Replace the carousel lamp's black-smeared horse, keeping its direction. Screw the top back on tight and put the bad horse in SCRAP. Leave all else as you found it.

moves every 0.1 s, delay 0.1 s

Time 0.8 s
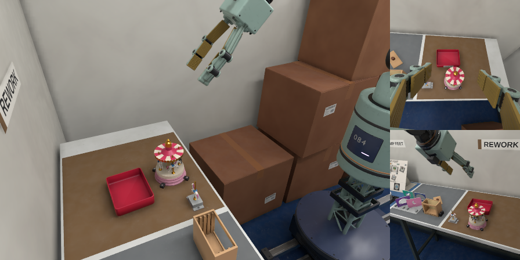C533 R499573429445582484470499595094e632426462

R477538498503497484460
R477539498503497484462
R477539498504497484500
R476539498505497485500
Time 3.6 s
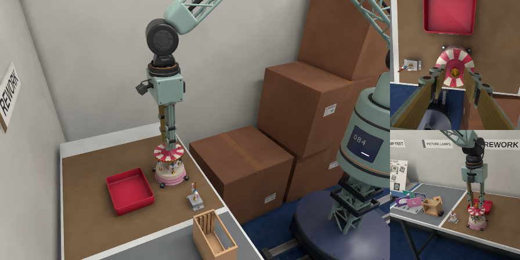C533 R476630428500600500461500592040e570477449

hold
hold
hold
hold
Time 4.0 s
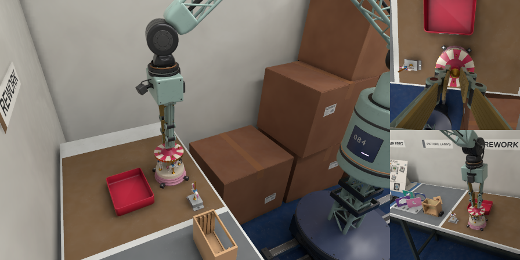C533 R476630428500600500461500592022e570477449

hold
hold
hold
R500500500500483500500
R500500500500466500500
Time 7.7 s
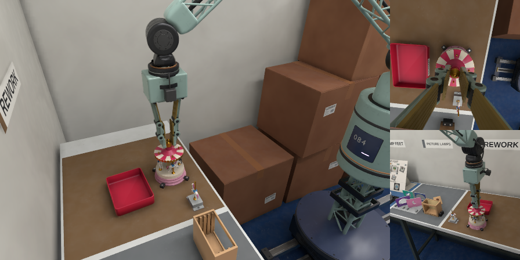C533 R476629427500600500585500553021e570477449

R500500500500461500500
R500500500500461500500
R500500500500460500500
R500500501500460500500
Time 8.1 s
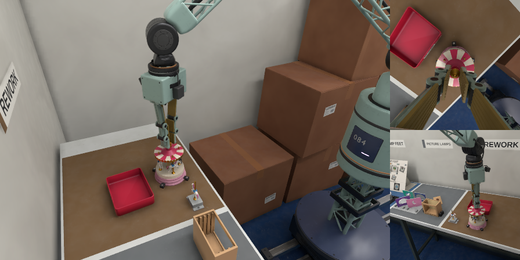C533 R476629427500600500547500588021e570477449

R500500501500464500500
R500500500501478500500
R500500500500492500510
R500500500500498500500
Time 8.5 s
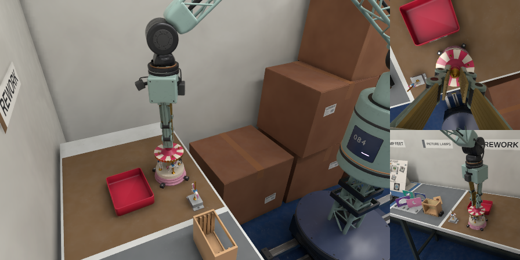C533 R476629428500600500499500600021e570477449

R500500500501499500500
hold
hold
hold
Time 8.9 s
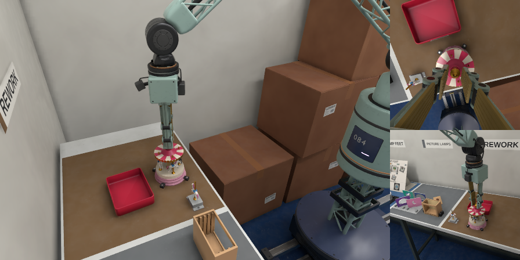C533 R476629427500600500496500600032e570477448

hold
R500500500500517500500
R500500500500534500500
R500500500500539500500
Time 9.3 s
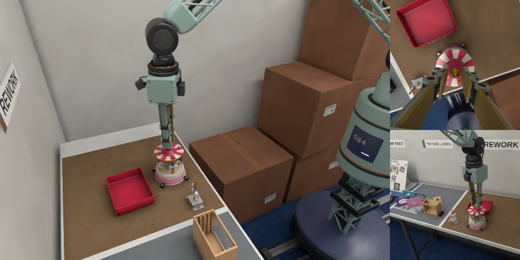C533 R476629427500600500514500599032e570477448

R500500500500539500500
R500500500500539500500
R500500500500539500500
R500500500500539500500
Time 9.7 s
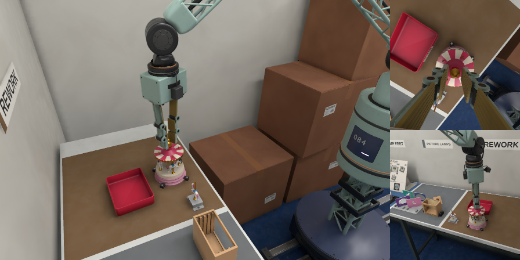C533 R476629427500600500573500568032e570477448

R500500500500539500500
R500500500500539500500
R500500500500539500500
R500500500500539500500
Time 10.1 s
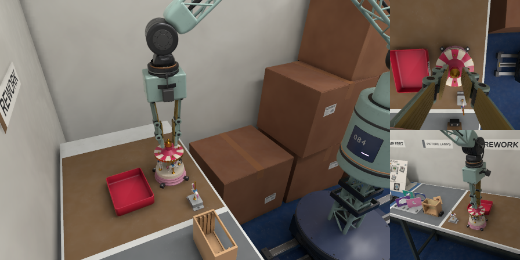C533 R476629428500600500598500522032e570477449

R500500500500539500500
R500500500500539500500
R500500500500539500500
R500500500500540500500
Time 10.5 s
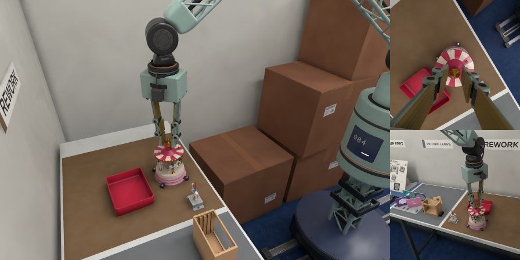C533 R476629428500600500590500455032e570477449

R500500500500539500500
R500500500500539500500
R500500500500539500500
R500500500500539500500
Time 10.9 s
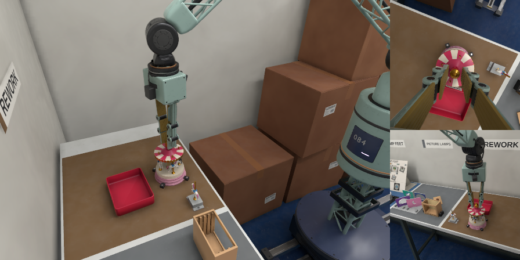C533 R476629428500600500554500416032e570477449

R500500500500539500500
R500500500500539500500
R500500500500539500500
R500500500500539500500
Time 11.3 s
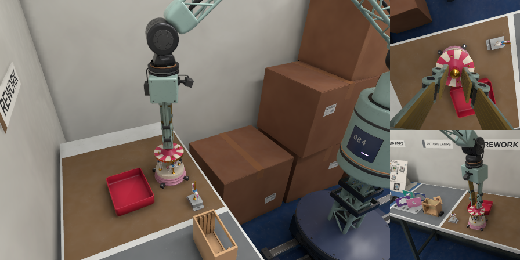C533 R476629428500600500497500400032e570477449

R500500500500539500500
R500500500500539500500
R500501500500539500500
R500501500500539500500
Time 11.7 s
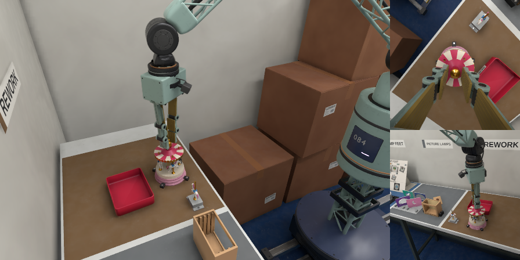C533 R476629428500600500441500419032e570477448

R500500500500539500500
R500499500500539500500
R500500500500540500500
R500500500500540500500
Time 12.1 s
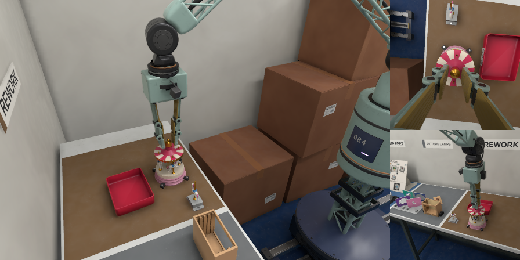C533 R476629428500600500405500467032e570477448

R500500500500539500500
R500500500500539500500
R500501500500539500500
R500500500500539500500
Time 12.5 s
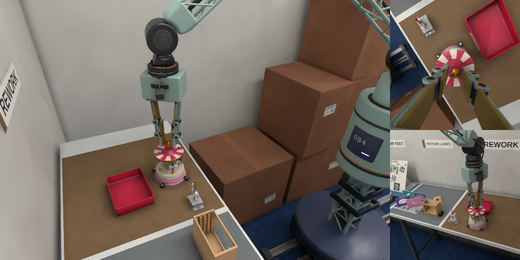C533 R476630428500600500404500527032e570477448

R500500500500539500500
R500500500500539500500
R500500500500539500500
R500500500500537501479
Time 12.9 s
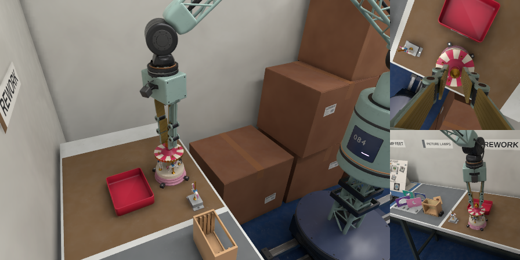C533 R476630428500600500436500577032e570477448

R500500500500523501500
R500500500500508500500
R500500500
hold
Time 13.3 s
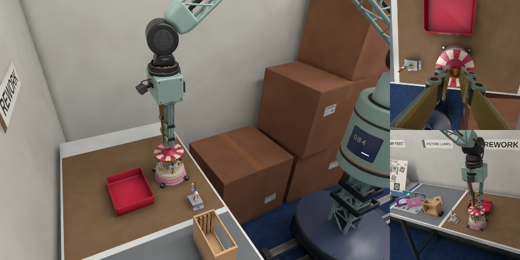C533 R476630428500600500461500592021e570477448

hold
hold
hold
R500500500500483500500
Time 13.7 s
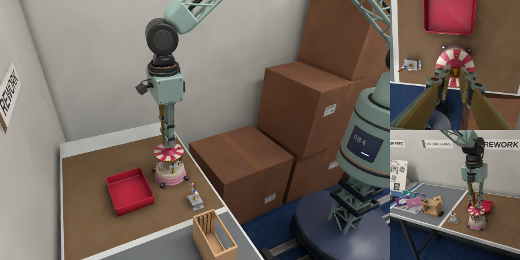C533 R476630428500600500461500592020e570477448

R500500500500466500500
R500500500500461500500
R500500500500461500500
R500500500500461500500
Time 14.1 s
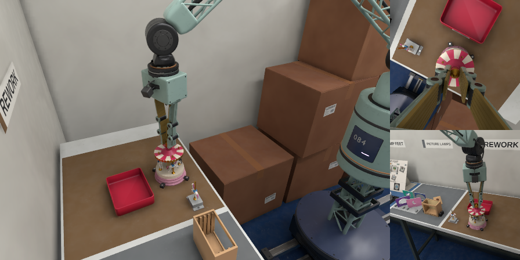C533 R476630428500600500423500563020e570477449

R500500500500461500500
R500500500500461500500
R500500500500461500500
R500500500500461500500
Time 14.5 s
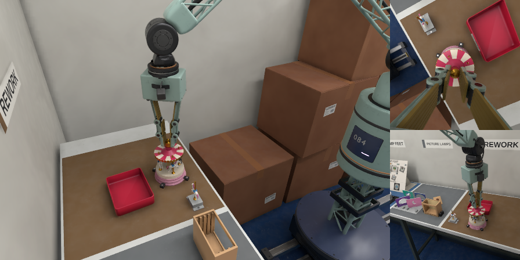C533 R476629428500600500400500508020e570477449

R500500500500461500500
R500500500500461500500
R501500500500461500500
R501500500500461500500
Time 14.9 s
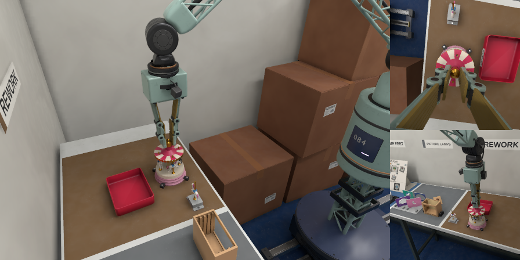C533 R476629428500600500413500450020e570477449

R501500500500461500500
R501500500500461500500
R501500500500461499500
R501500500500461500500
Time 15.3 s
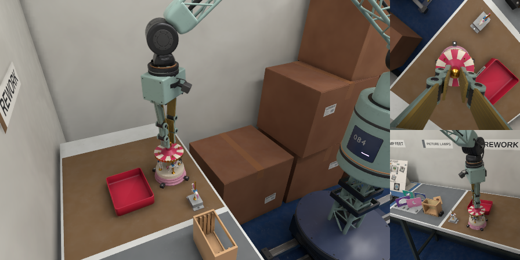C533 R476629428500600500457500410020e570477449

R501500500500461500500
R501500500500461500500
R501500500500461499500
R501500500501460500500
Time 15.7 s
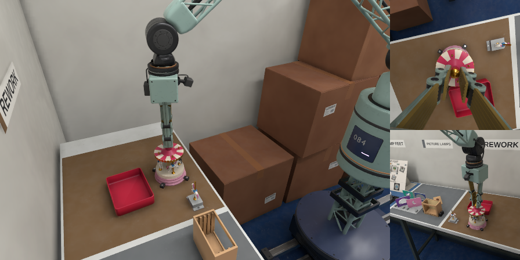C533 R476629428500600500516500401020e570476449

R501500500501461500500
R501500500500461500500
R501500500500461499500
R501500500501460500500
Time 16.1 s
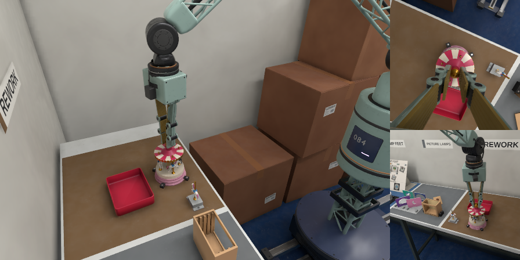C533 R476629427500600500569500428020e570476449

R501500500500461500500
R501500500500461500500
R501500501500461500500
R500500500500461500500
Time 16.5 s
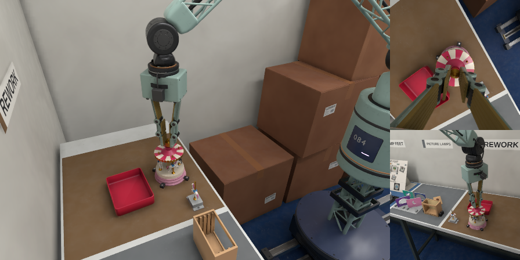C533 R476629427500600500599500488020e570476449

R500500501501461500500
R500500500501460500500
R500500500500461500500
R500500500500461500500
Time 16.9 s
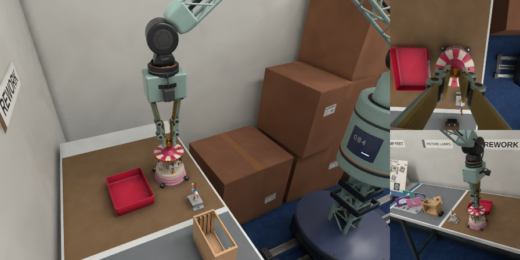C533 R476629427500600500592500540020e570477448

R500500501500461500500
R500500500500461500500
R500500500500461500500
R500500500500460500500
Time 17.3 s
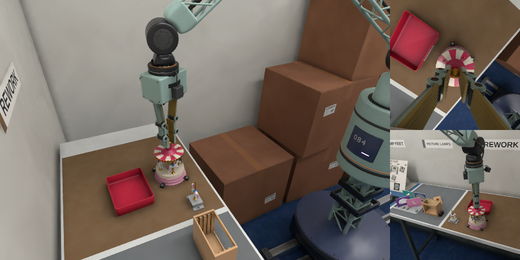C533 R476629427500600500553500585020e570477449

R500500500500460500500
R500500500500464500500
R500500500500478500500
R500500500500492500511
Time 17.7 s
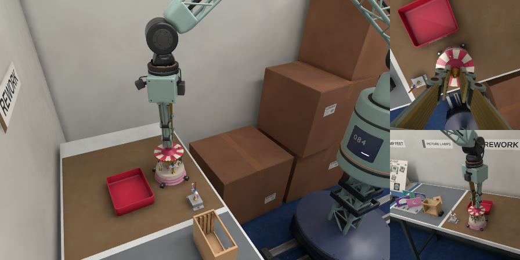C533 R476629428500600500500500600020e570477449

R500500500500498500500
hold
hold
R500500500500500500500
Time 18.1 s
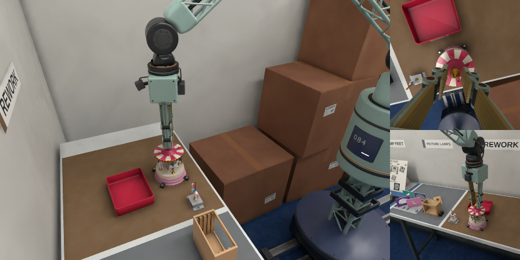C533 R476629427500600500496500600032e570477449

hold
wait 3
R500500500500517500500
R500500500500534500500
R500500500500539500500
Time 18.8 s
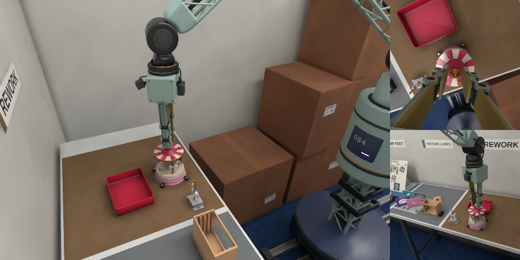C533 R476629428500600500514500599032e570477449

R500500500500539500500
R500500500500539500500
R500500500500539500500
R500500500500539500500
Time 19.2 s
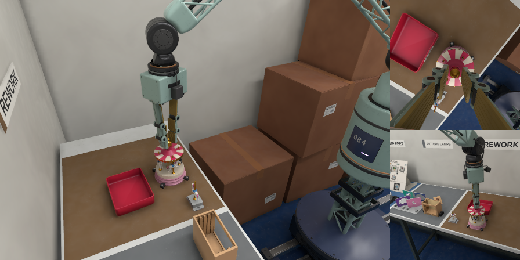C533 R476629428500600500568500573032e570476449

R500500500500539500500
R500500500500539500500
R500500500500539500500
R500500500500539500500
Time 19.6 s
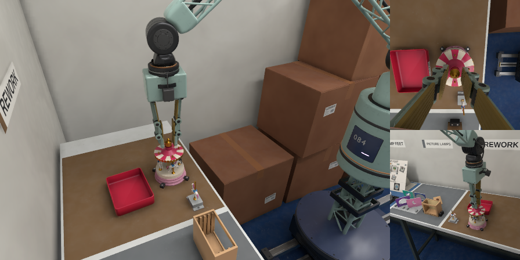C533 R476629428500600500599500514032e570476449

R500500500500539500500
R500500500500539500500
R500500500500539500500
R500500500500539499500
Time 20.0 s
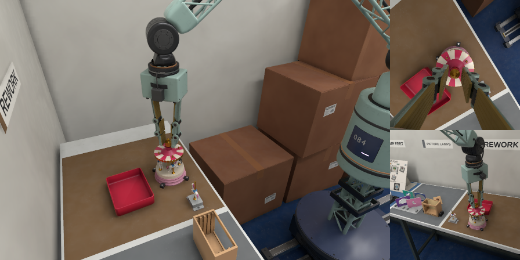C533 R476629428500600500593500462032e570476449

R500500500500539499500
R500500500500539500500
R500500500500539500500
R500500500500539500500
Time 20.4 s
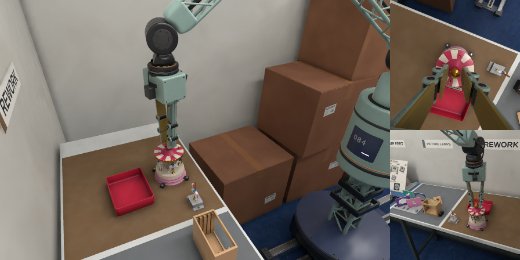C533 R476629428500600500548500412031e570477449

R500501500500539500500
R500500500500539500500
R500500500500539500500
R500500500500539500500
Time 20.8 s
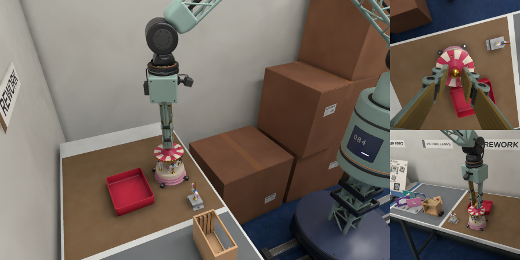C533 R476629428500600500490500401032e570477449

R500500500500539500500
R500500500500539500500
R500500500500539500500
R500500500500539500500
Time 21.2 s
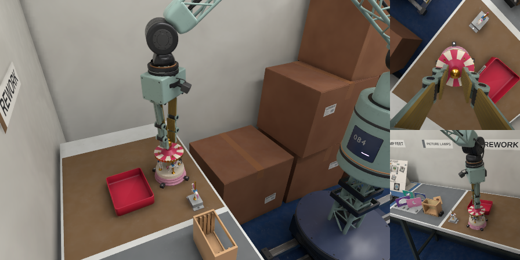C533 R476629428500600500435500424032e570477449

R500500500500539500500
R500500500500539500500
R500500500500539500500
R500500500500540500500
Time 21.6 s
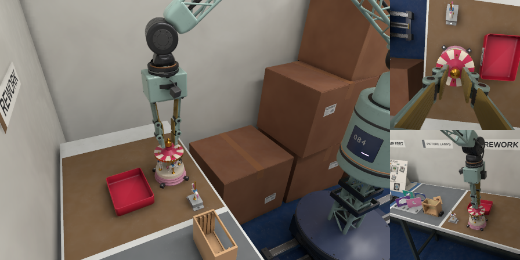C533 R476629428500600500406500467032e570477449

R500500500500540500500
R500500500500539500500
R500500500500539500500
R500500500500539500500
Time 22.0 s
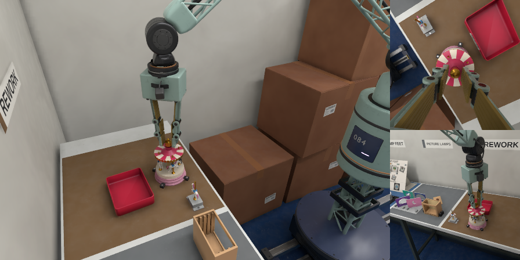C533 R476629428500600500406500535032e570477449

R500500500500539500500
R500500500500539500500
R500500500500539500500
R500500500500537500479
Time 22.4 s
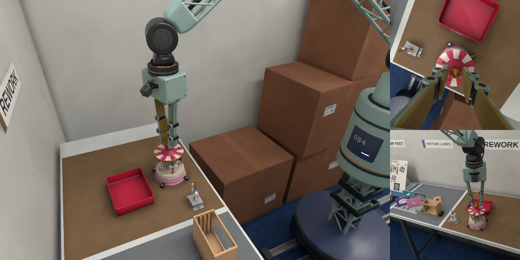C533 R476629428500600500443500582032e570477449

R500500500500523500500
R500500500500508500500
hold
hold
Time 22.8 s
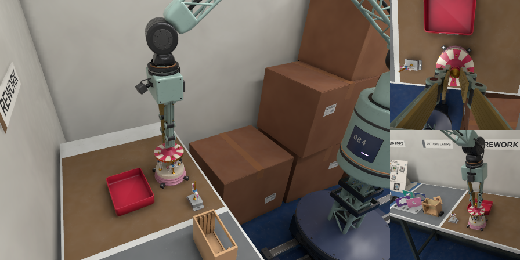C533 R476629428500600500461500592022e570477449

hold
hold
R500500500500483500500
R500500500500466500500
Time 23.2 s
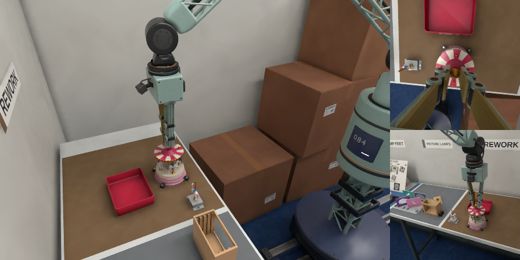C533 R476629428500600500458500591021e570477449

R500500500500461500500
R500500500500461500500
R500500500500461500500
R500500500500461500500
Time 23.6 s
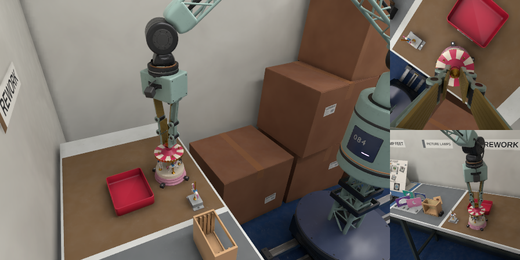C533 R476629428500600500414500551021e570477449

R500500500500461500500
R500500500500461500500
R500500500500461500500
R500500500500460500500
